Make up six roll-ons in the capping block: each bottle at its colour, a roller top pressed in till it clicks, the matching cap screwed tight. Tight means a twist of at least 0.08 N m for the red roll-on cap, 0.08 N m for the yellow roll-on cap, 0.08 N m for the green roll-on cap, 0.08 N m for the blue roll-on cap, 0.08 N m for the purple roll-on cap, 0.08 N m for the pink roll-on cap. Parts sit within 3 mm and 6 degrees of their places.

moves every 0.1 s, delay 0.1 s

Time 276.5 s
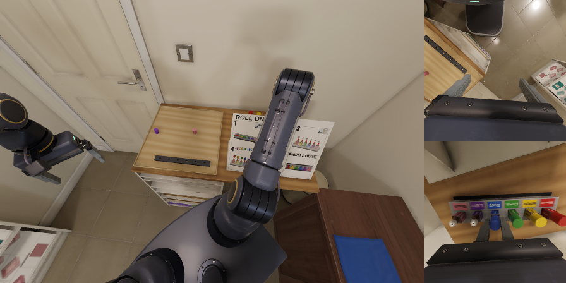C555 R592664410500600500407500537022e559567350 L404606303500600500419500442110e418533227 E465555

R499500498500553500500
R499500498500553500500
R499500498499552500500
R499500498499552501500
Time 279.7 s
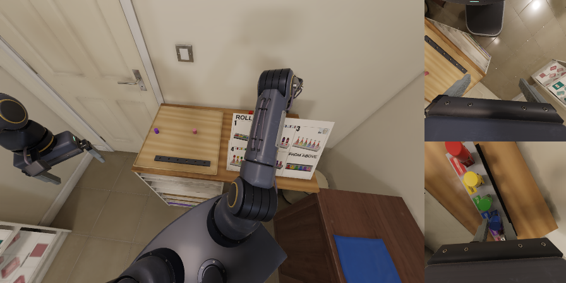C555 R592664410500600500553500585030e549570355 L404606303500600500419500442110e418533227 E465555

R500499499500448500500
R499498499500448500500
R500499499500449500500
R500499499500447500500
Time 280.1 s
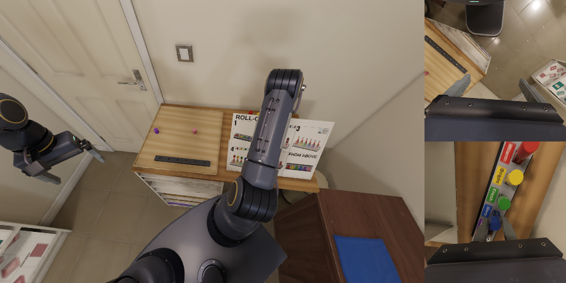C555 R592664409500600500487500599030e553568352 L404606303500600500419500442110e418533227 E465555

R500499498500447500500
R499498498500447500500
R499499499500447500500
R500499499500448500500
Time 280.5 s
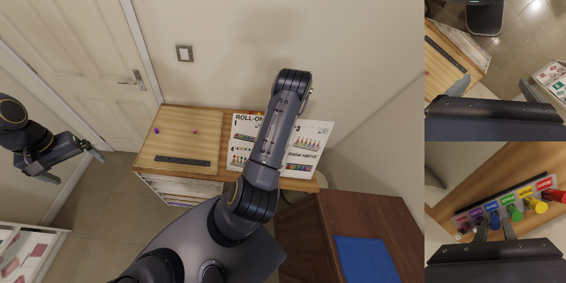C555 R592664409500600500420500560030e558567350 L404606303500600500419500442110e418533227 E465555

R500499499500448500500
R500498498500448500500
R500498498500448500500
R499499499500447500500
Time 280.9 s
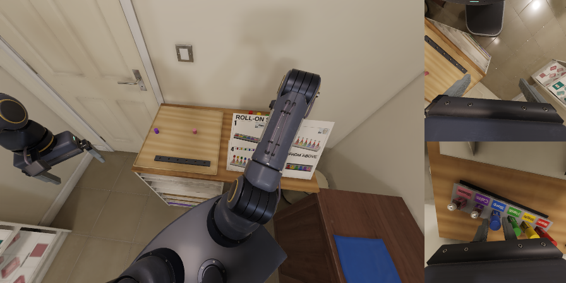C555 R592664409500600500403500475030e562567348 L404606303500600500419500442110e418533227 E465555

R500499499500448500500
R500499499500448500500
R500499499500447500500
R500499498500448500500
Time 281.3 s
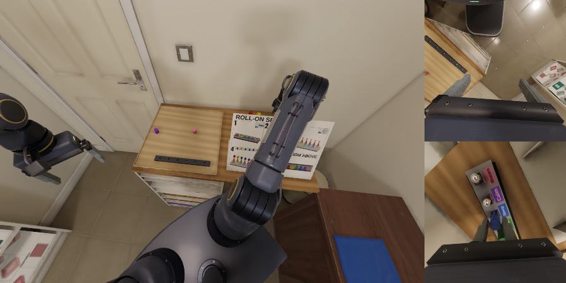C555 R592664410500600500449500414030e566567346 L404606303500600500419500442110e418533227 E465555

R500499498500447501500
R499499499500448501500
R499499499501448500500
R500499499501447500500
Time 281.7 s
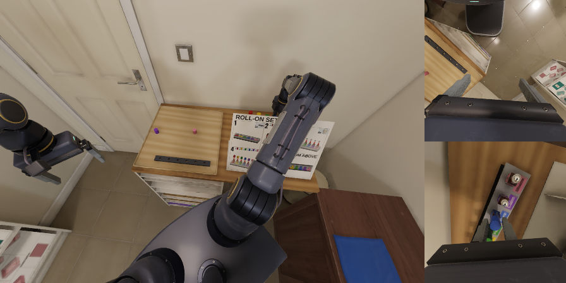C555 R592664410500600499527500404030e570568344 L404606303500600500419500442110e418533227 E465555

R500498499500448500500
R500499498500450500500
R500499499501462500500
R500499499501476500485
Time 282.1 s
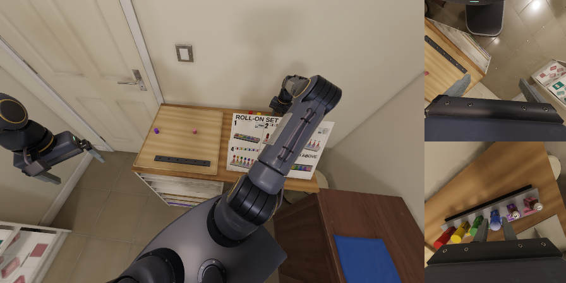C555 R592664409500600500581500442030e574569342 L404606303500600500419500442110e418533227 E465555

R499499498500488500500
R499499498
hold
hold
hold
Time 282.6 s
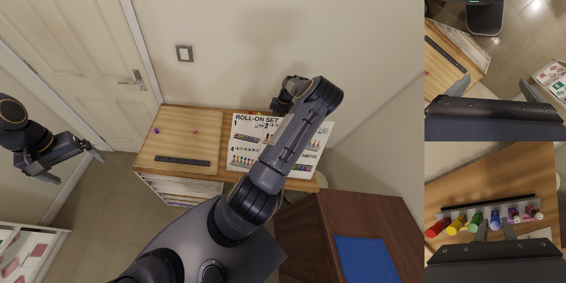C555 R592664409500600500592500462030e575570342 L404606303500600500419500442110e418533227 E465555

hold
hold
hold
hold
R500499499500518500500
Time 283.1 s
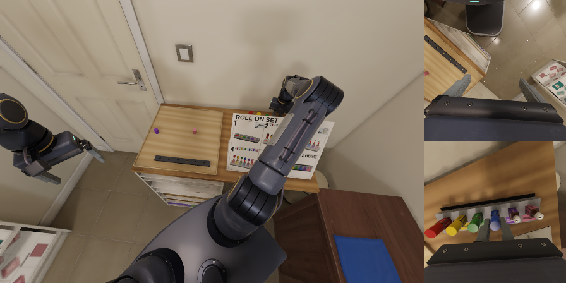C555 R592664409500600500592500462022e575570342 L404606303500600500419500442110e418533227 E465555

R500499499500536500500
R500499499500546500500
R500499499500550500500
R500499499500552500500
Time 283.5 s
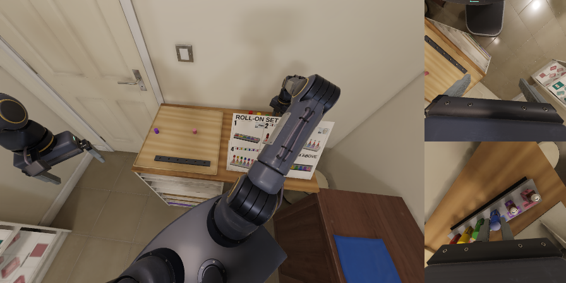C555 R592664409500600500559500419022e573569343 L404606303500600500419500442110e418533227 E465555

R500499499500552499500
R500499499500552499500
R500499498500552500500
R500499498500552500500
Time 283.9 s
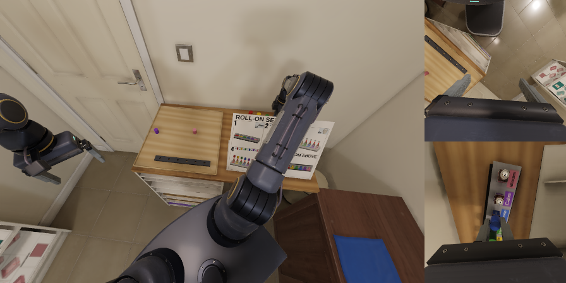C555 R592664410500600500493500400022e569568345 L404606303500600500419500442110e418533227 E465555

R500499498500552500500
R499499498500553500500
R499499498499552500500
R499499498499552500500
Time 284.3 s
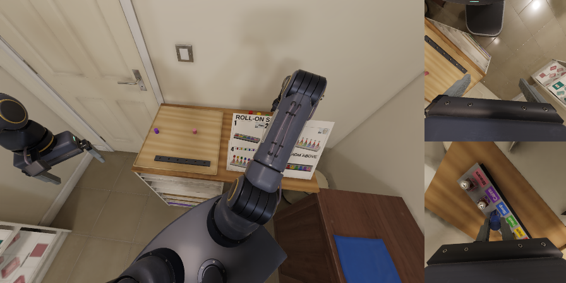C555 R592664409500600501424500435022e565567346 L404606303500600500419500442110e418533227 E465555

R499499498500552500500
R499499498500553500500
R500499499500552501500
R500499499500552501500
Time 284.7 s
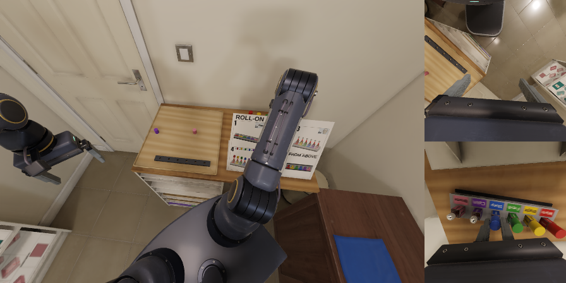C555 R592665409501600500400501509022e560567349 L404606303500600500419500442110e418533227 E465555

R499499499500552500500
R499499499500552500500
R499499498500551500500
R499499498500552501500
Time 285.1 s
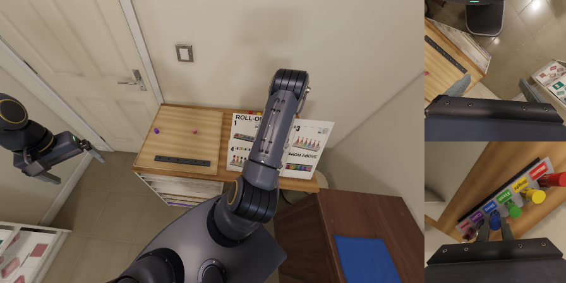C555 R592665409500600500444500583022e556568351 L404606303500600500419500442110e418533227 E465555

R499499499500553501500
R499499499500552500500
R499499499500552500500e487505507
R499499499501552500500
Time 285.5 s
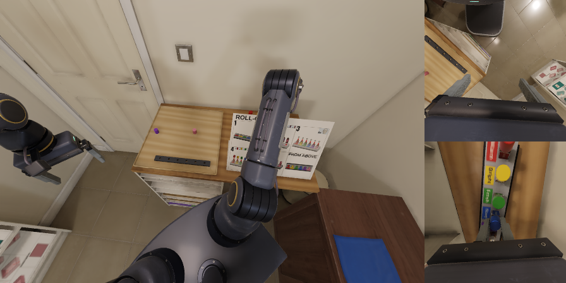C555 R592665409500600499520500598022e552569353 L404606303500600500419500442110e418533227 E465555

R499499499501552500500
R500499498500553500500
R500499499500552500500
R500499499500552500500
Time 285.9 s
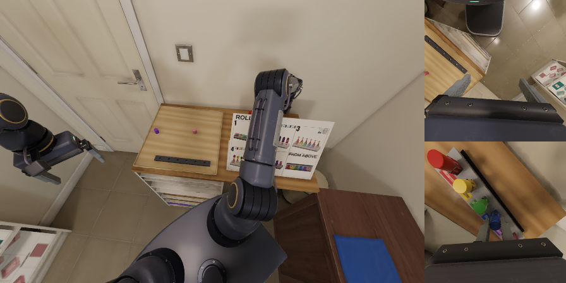C555 R592665409500600500584500554022e547571356 L404606303500600500419500442110e418533227 E465555

R500499499501552500500
R500499499501553500500
R500499499500549500500
R500499499500538500500
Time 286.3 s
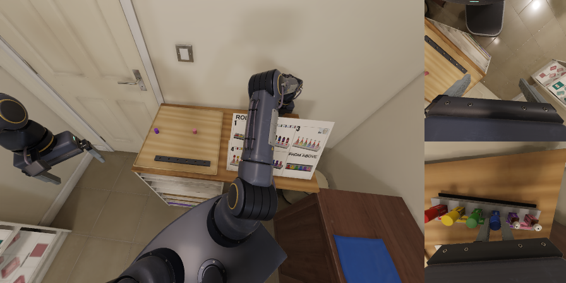C555 R592665409500600500599500488022e543573358 L404606303500600500419500442110e418533227 E465555

R500499499500524500500
R499499498500514500500
hold
hold
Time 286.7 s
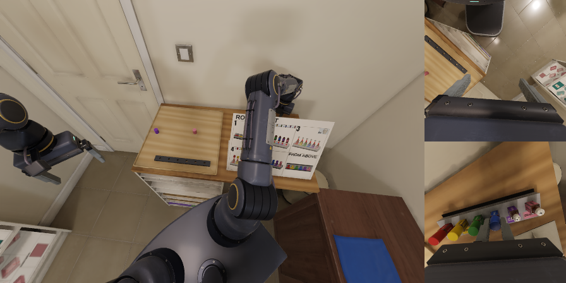C555 R593665409500600500587500450023e541575359 L404606303500600500419500442110e418533227 E465555

R499499499500501500510
hold
hold
hold
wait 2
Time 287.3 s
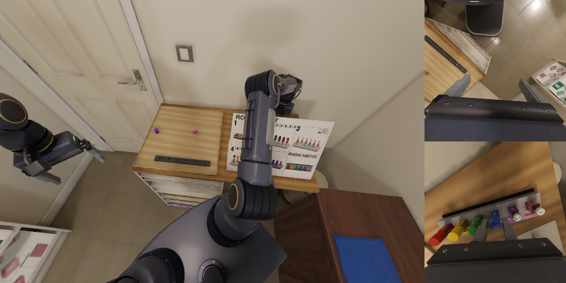C555 R592665410500600500586500449033e541575359 L404606303500600500419500442110e418533227 E465555

R501497498500499500500
R501487498500492500500
R497476498500484500509
R481473498500474500500
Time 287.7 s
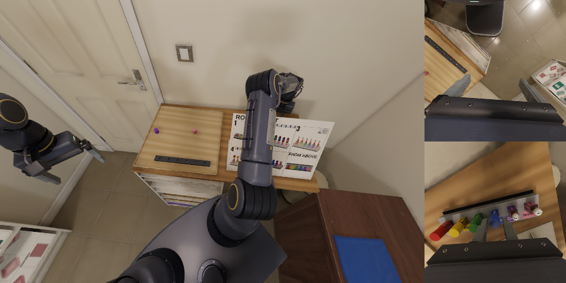C555 R592662409500600500590500457033e541574358 L404606303500600500419500442110e418533227 E465555

R464477497500466500500
R450486496500464500500
R443494495499464500500
R439498495499463500500
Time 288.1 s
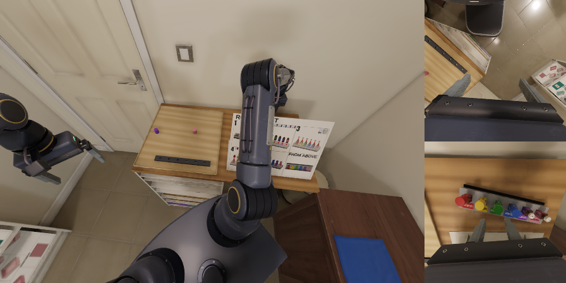C555 R579654409500600500600500498042e535562352 L404606303500600500419500442110e418533227 E465555

R439499495499462500500
R440499495500463500500
R439499495500464500500
R439499496499464500500
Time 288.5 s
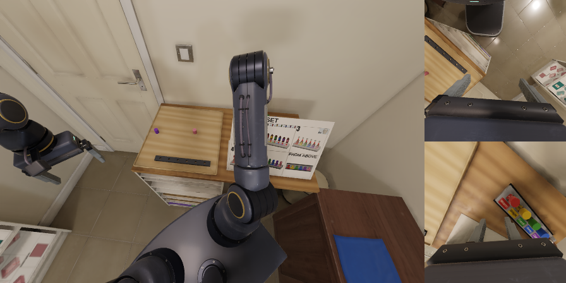C555 R552654407501600499585499553042e525554346 L404606303500600500419500442110e418533227 E465555

R438499496499463500500
R440499495500464500500
R440499495500463500500
R441499496500463500500
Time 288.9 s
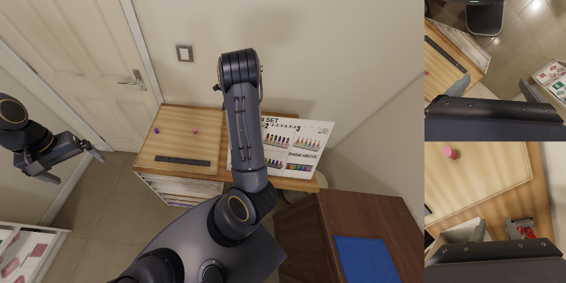C555 R522654405502600500537500593042e517551341 L404606303500600500419500442110e418533227 E465555

R440499496500464500500
R439499496500464500500
R441499496500464500500
R439500496500463500500
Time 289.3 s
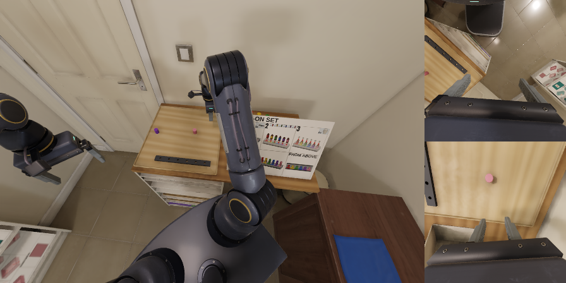C555 R495654404503600501481500598042e509551339 L404606303500600500419500442110e418533227 E465555

R440500496500464500500
R439499496500463500500
R439499496501463500500
R439499496501463500500
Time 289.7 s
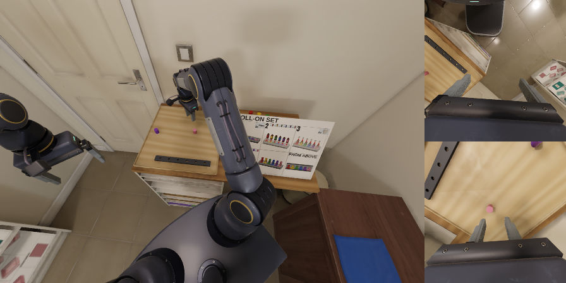C555 R472654403503600502437500578042e500556340 L404606303500600500419500442110e418533227 E465555

R439499496500463500500
R440500496500463500500
R440501496501463500500
R440505496501463501500
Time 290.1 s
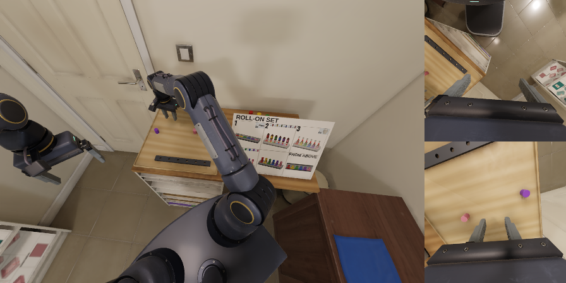C555 R445654401502600503405501532042e489566342 L404606303500600500419500442110e419533227 E465555

R443512496501463501500
R459524497501467501500
R473533498500471500500
R487531499500478500500
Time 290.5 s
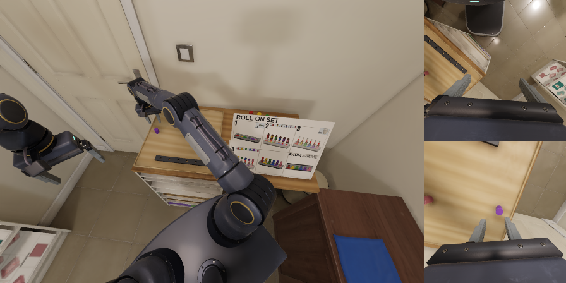C555 R421660399499600504403500477042e477584344 L404606303500600500419500442110e419533227 E465555

R496524499501485501500
R500515500501492501500
R501508500
R501503499
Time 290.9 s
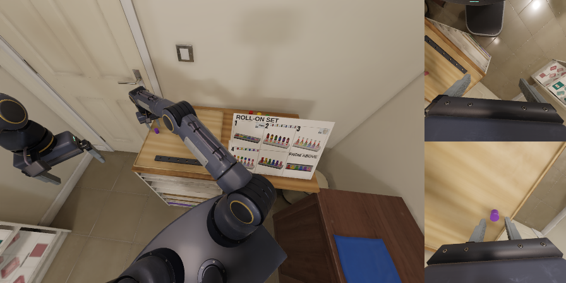C555 R417671399498600504411500454042e474593345 L404606303500600500419500442110e419533227 E465555

hold
hold
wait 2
R502500500
R503500500
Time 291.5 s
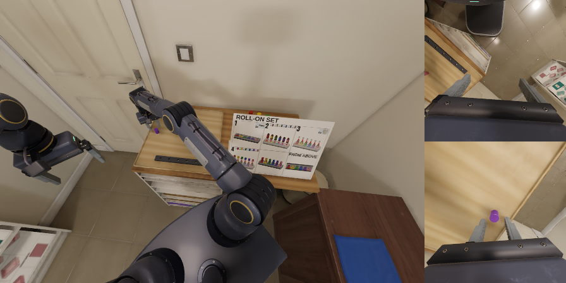C555 R417672399498600504411500454042e474593345 L404606303500600500419500442110e419533227 E465555

hold
hold
hold
R502504499
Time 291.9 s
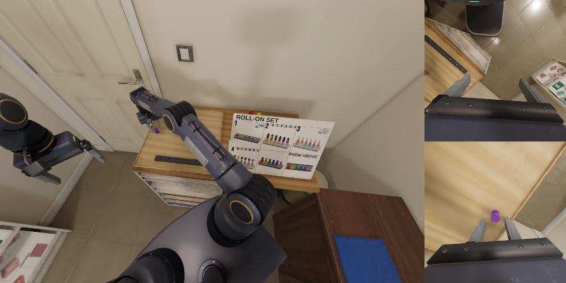C555 R418672400498600504411500454042e475593345 L404606303500600500419500442110e419533227 E465555

R503510499
R502516499
R501518499
R501512500
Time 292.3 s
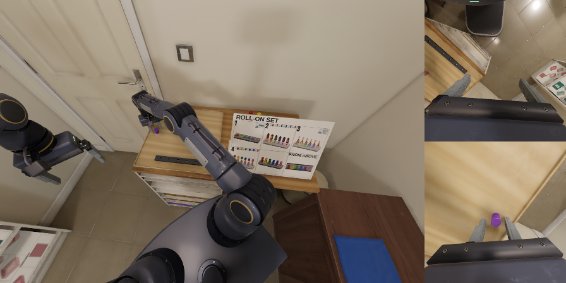C555 R418676399498600504411500454042e474595345 L404606303500600500419500442110e419533227 E465555

R501505500
R501501499
hold
hold
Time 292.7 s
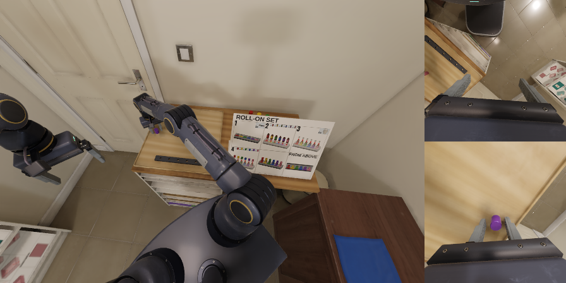C555 R418680400498600504411500454042e474598346 L404606303500600500419500442110e419533227 E465555

R501499499500500500460
R501499499500500500460
R501499499500500500460
R502499499500500500467
hold
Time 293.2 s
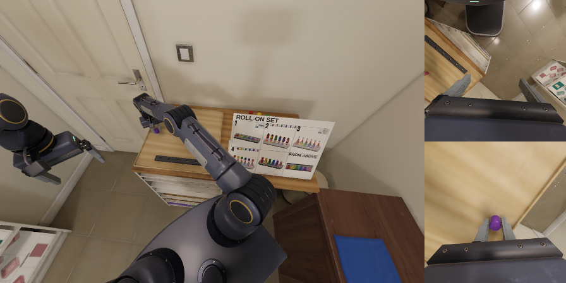C555 R418680400498600504411500454023e474598346 L404606303500600500419500442110e419533227 E465555

hold
hold
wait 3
R501489499500501501500
R502477500500502501500
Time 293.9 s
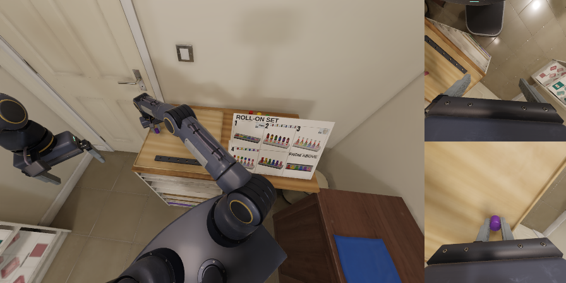C555 R419680399498600504411500454022e474597346 L404606303500600500419500442110e419533227 E465555

R507465501500504500500
R515458501500506499500
R525456503500506500500
R536462505500506500500
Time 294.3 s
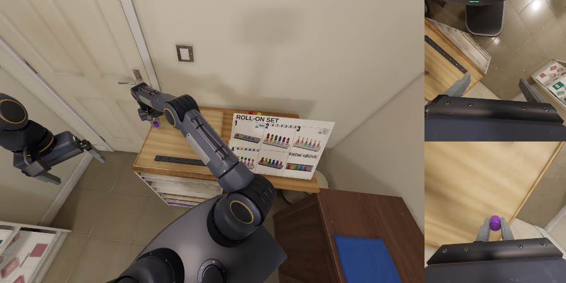C555 R422664400498600505408500461022e477587345 L404606303500600500419500442110e419533227 E465555

R545471508500506500500
R549480509500506500500
R551488509499506500500
R553492509499506499500
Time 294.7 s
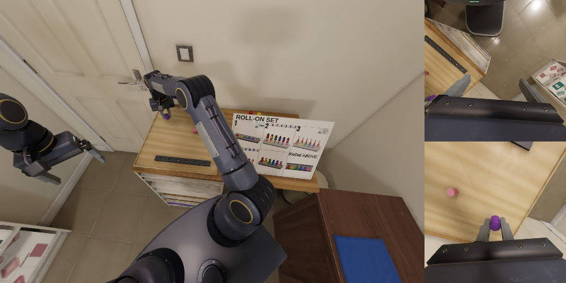C555 R439654404498600505405500468022e490569345 L404606303500600500419500442110e419533227 E465555

R554496509500506499500
R554498509500506500500
R553499508500506500500
R553500508500506500500
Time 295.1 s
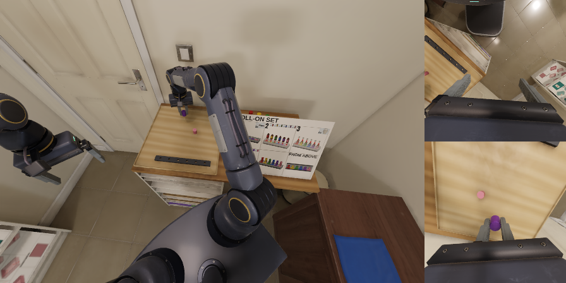C555 R465652409498600505402499478022e503561346 L404606303500600500419500442110e418533227 E465555

R553499508500506500500
R552499507500506500500
R552499506500505499500
R553499506500506499500
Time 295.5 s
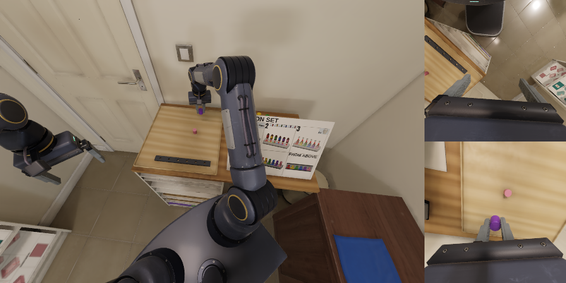C555 R488652412499600505401500487022e515556346 L404606303500600500419500442110e418533227 E465555

R554499505500506500500
R553499504500506500500
R554499503500506500500
R554499503500506500500
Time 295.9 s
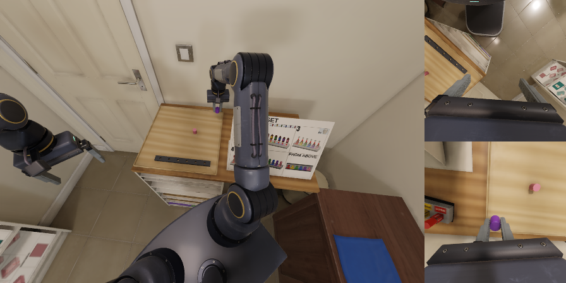C555 R511652415500600505400500496022e526554346 L404606303500600500419500442110e418533227 E465555

R553499502500506500500
R553499501500506499500
R555499499500506499500
R553499498501506500500
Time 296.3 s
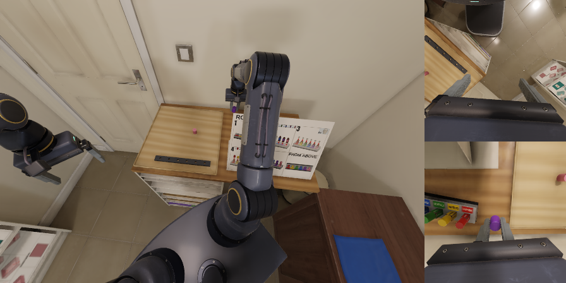C555 R535652416500600504400500505022e535554345 L404606303500600500419500442110e418533227 E465555

R553499497501506500500
R553499496500506500500
R553499494500506500500
R553499493500506500500
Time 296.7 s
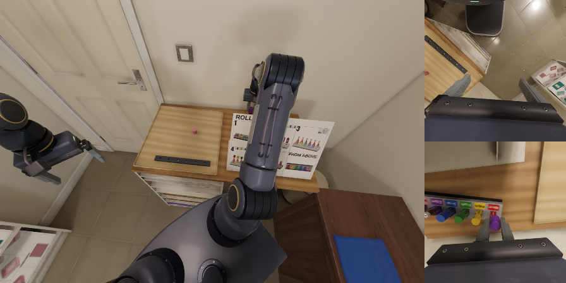C555 R555652415500600505401500513022e544555345 L404606303500600500419500442110e418533227 E465555

R553498492500506500500
R553499490500506499500
R552500488501506499500
R550501488501505500500
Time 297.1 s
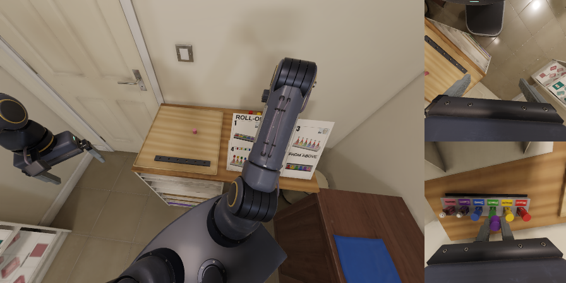C555 R579652412501600505402500522022e553557344 L404606303500600500419500442110e418533227 E465555

R547501487500505500500
R540502487500505500500
R529505490500504500500
R518508493
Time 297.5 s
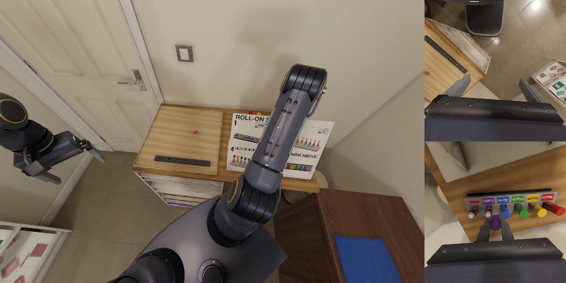C555 R601653407501600505405500531022e561561344 L404606303500600500419500442110e418533227 E465555

R509509496500501499500
R502507498
R500503499
R500501499
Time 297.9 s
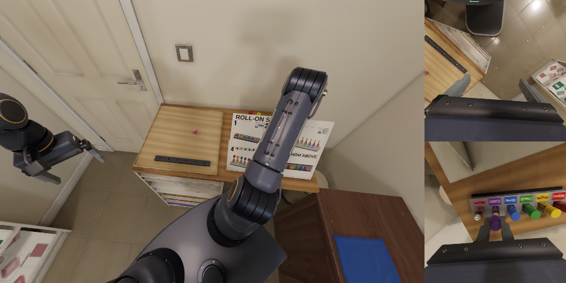C555 R604657406502600505405500532022e563564345 L403606303500600500419500442110e418533227 E465555

hold
hold
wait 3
R498498498
hold
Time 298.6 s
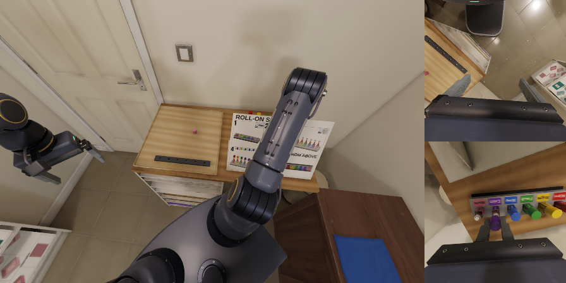C555 R604658406502600505405500532022e563564345 L404606303500600500419500442110e418533227 E465555

hold
hold
R499502498
R498505498
R499509498
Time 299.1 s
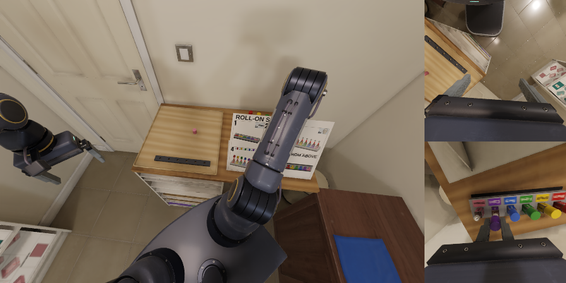C555 R604657406502600505405500532022e563564345 L404606303500600500419500442110e418533227 E465555

R499511499
R500511498
R500509498
R500505499
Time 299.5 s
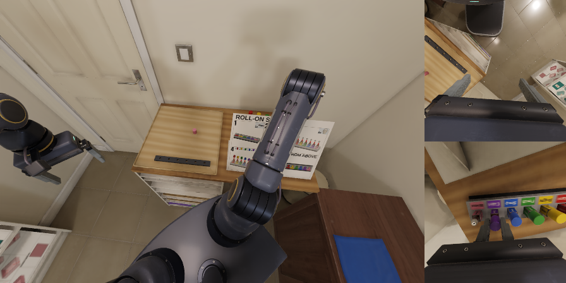C555 R603663405502600504405500532022e564566346 L404606303500600500419500442110e418533227 E465555

hold
R500501498500500501500
hold
hold
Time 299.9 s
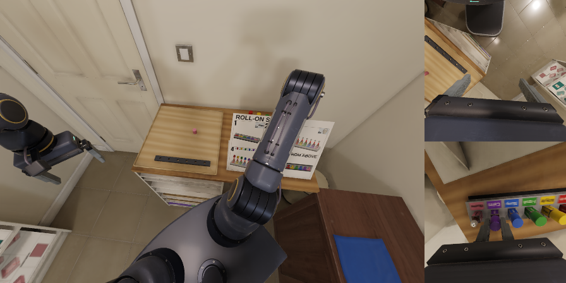C555 R604664406502600505405500532022e564566347 L404606303500600500419500442110e418533227 E465555

R499501498500500500510
R499501498500500500508
hold
hold
hold
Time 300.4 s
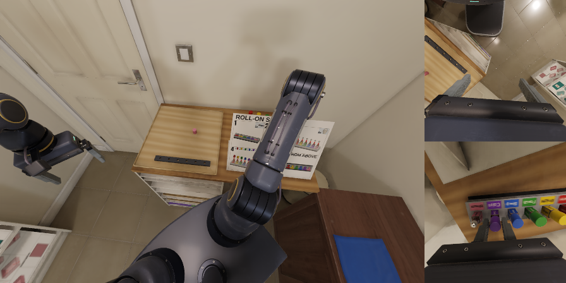C555 R604664405501600505405500532032e564566346 L404606303500600500419500442110e418533227 E465555

hold
R500498499499500500500
R500497499497500501500
R500496500496497501500
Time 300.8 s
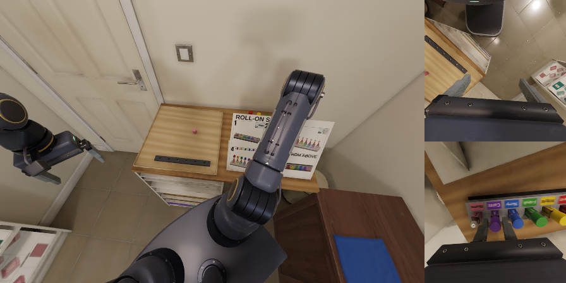C555 R604664405501600504405500532030e564567347 L404606303500600500419500442110e418533227 E465555

R500497499497482501500
R500498498499464500500
R500498498500453500500
R500498499500447500500
